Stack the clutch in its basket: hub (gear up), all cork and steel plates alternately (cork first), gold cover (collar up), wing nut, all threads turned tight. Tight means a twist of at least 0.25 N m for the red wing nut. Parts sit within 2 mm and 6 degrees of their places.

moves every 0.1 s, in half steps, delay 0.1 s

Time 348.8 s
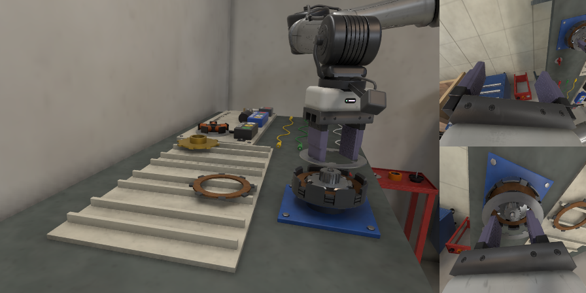C516 R548542376500600500403500477049e556485456 L617482336500600500423500564094e685449292

R500536500
R498526500
R498514500498500500490
R500508500500500500490
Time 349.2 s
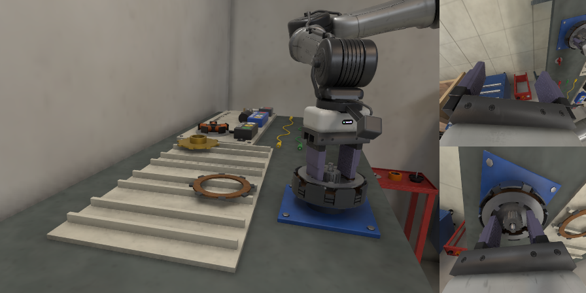C516 R549549376500600500403500477049e557488456 L617482336500600500423500564094e685449292

R500504500500500500490
R502502500
hold
R500500500500500500503
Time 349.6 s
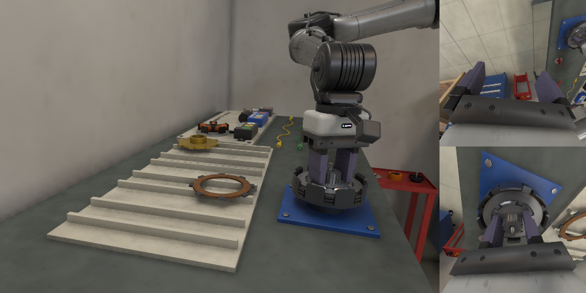C516 R549550376500600500403500477039e557488456 L617482336500600500423500564094e685449292

hold
hold
hold
hold
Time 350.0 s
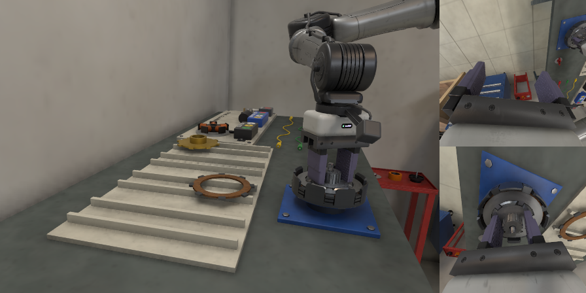C516 R549550376500600500403500477042e557488456 L617482336500600500423500564094e685449292

hold
R500482500
R498462500
R489446504
R475440507
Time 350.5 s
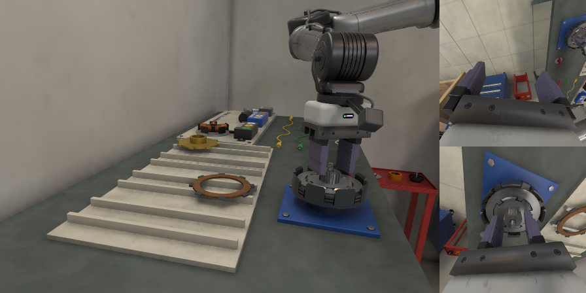C516 R548545376500600499403500477042e557487456 L617482336500600500423500564094e685449292

R445458512502498500500e495472505
R416486517500496500500
R400506522500494500500
R399514525500494500500
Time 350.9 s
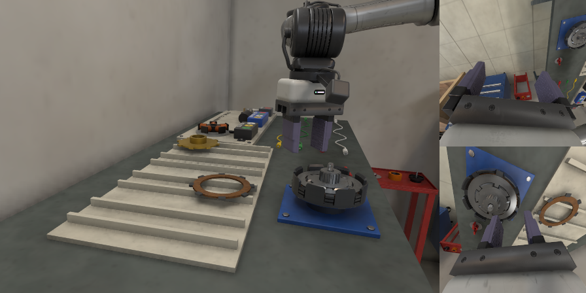C516 R534538379500600499403500475042e556482457 L617482336500600500423500564094e685449292

R401520524500494500500
R400524522500494500500
R406530521500496502500
R418538519500496502500
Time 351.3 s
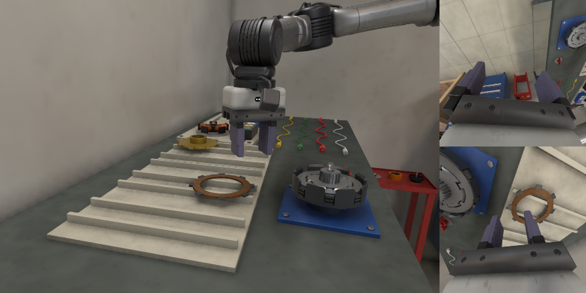C516 R513543384501600500404501471042e555483454 L617482336500600500423500564094e685449292

R447544512
R476540504
R492524501
R498508500
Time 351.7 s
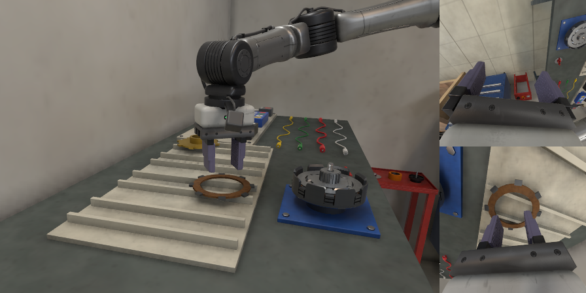C516 R503551386500600500405500469042e556487446 L617482336500600500423500564094e685449292

hold
hold
R500518500
R500532500
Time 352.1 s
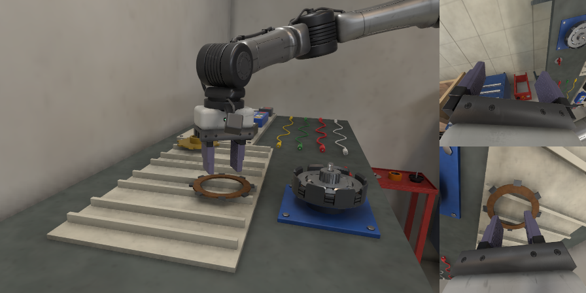C516 R503551386500600500405500469042e556487446 L617482336500600500423500564094e685449292

R500538498
R500532498
R500520500
R500508500500498500517
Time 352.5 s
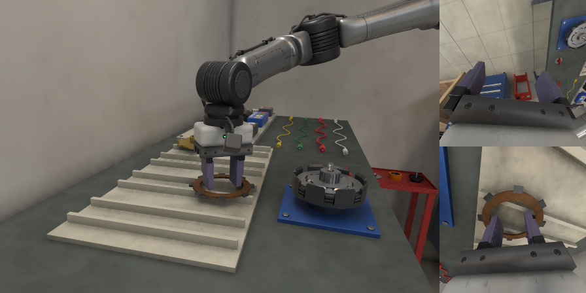C516 R503559386500600500405500469042e557491444 L617482336500600500423500564094e685449292

hold
R500502500
hold
hold
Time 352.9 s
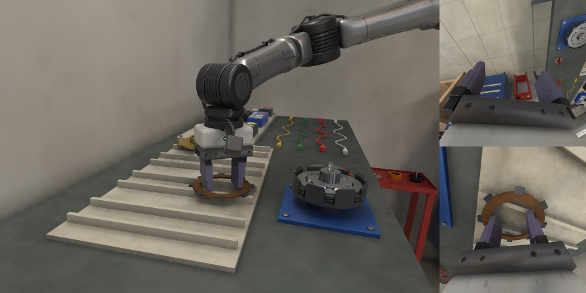C516 R503559386500600500405500469052e557491444 L617482336500600500423500564094e685449292

hold
hold
R500486500
R500464500e494478511
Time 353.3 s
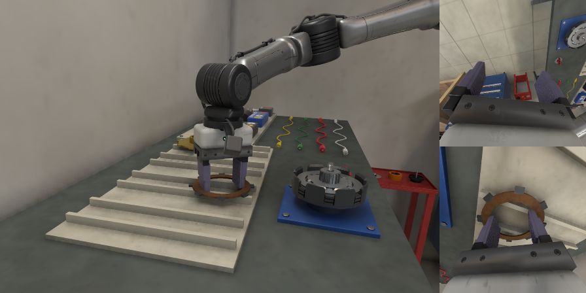C516 R503559386500600500405500469054e557491444 L617482336500600500423500564094e685449292

R504434499500502500500e492464522
R512416498500504500500
R539420491500508500500
R569438486500512500500
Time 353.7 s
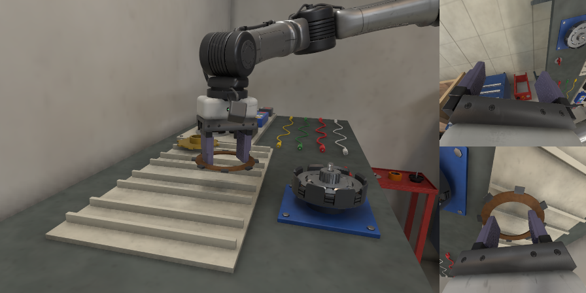C516 R505544386500600500404500471054e555485448 L617482336500600500423500564094e685449292

R590462480500516500500
R600484478500518498500
R603496475500518498500
R604502477500518498500e503502514
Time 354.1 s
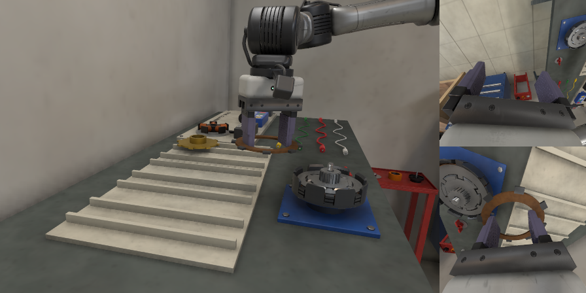C516 R524537381499600500402499482054e556482456 L617482336500600500423500564094e685449292

R602506477500518498500e501502504
R592508479500516498500e502508498
R568514484500512500500e501510494
R541520489500508500500
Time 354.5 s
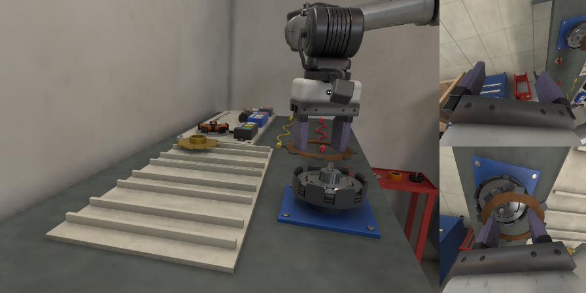C516 R546539376499600500400499495054e556483457 L617482336500600500423500564094e685449292

R519514494500504498500
hold
hold
hold
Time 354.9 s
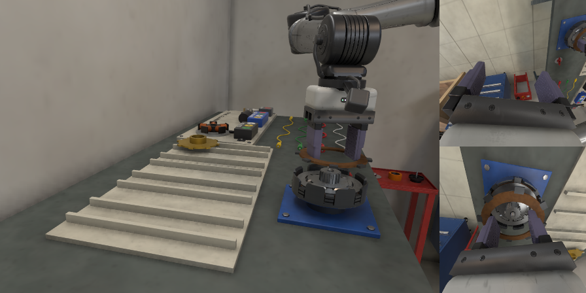C516 R549541376500600500400500497054e556484457 L617482336500600500423500564094e685449292

hold
R500516500
R500532500500498500500
R500540500
R500536500
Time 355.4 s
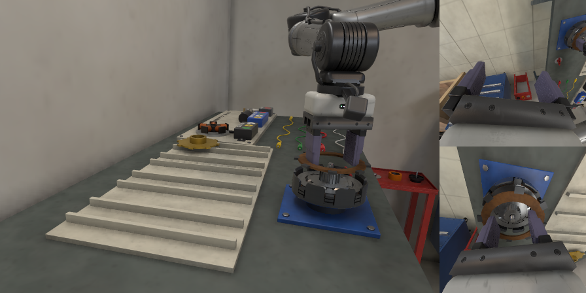C516 R548545376500600500400500496054e556486456 L617482336500600500423500564094e685449292

R500528500
R500516500500500500490
R500508500500500500490
R500504500500500500490
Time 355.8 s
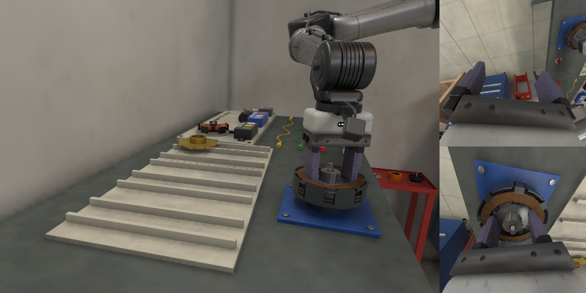C516 R549550376500600500400500496054e557488456 L617482336500600500423500564094e685449292

hold
R500500500500500500490
hold
hold
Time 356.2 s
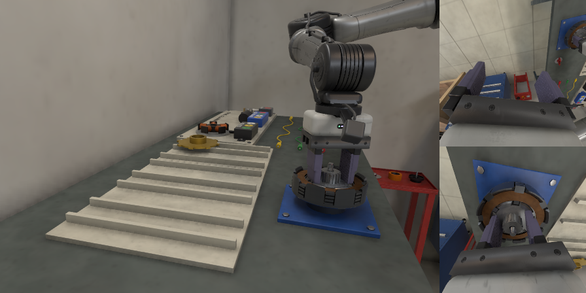C516 R549551376500600500400500496044e557488456 L617482336500600500423500564094e685449292

hold
hold
hold
R500482500
R498462502
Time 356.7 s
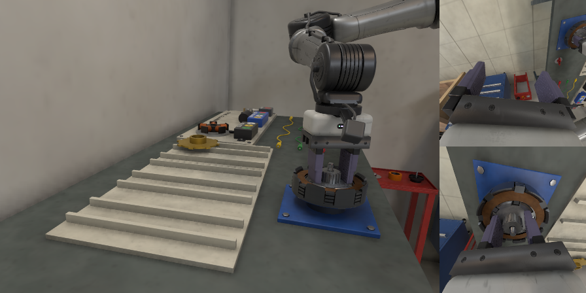C516 R549550376500600500400500496041e557488456 L617482336500600500423500564094e685449292

R494444509
R485438519500500500521
R467454545
R449476568
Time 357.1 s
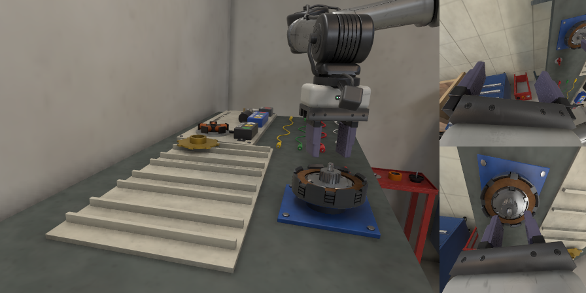C516 R546539379500600500400500496041e556484459 L617482336500600500423500564094e685449292

R442494584
R438504586
R438506586500502500500
R438506586
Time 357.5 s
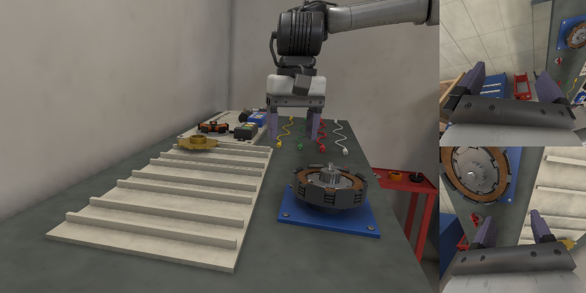C516 R534538397500600500400500496062e559479472 L617482336500600500423500564094e685449292

R438506586
R438506586
R436506587
R436506587
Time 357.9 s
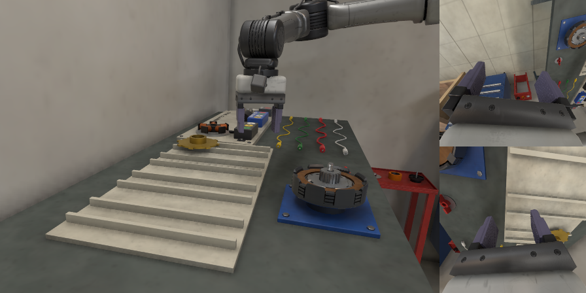C516 R520539415501600500400501497062e562475482 L617482336500600500423500564094e685449292

R438506586500502502500
R438506586
R438506586
R436506587
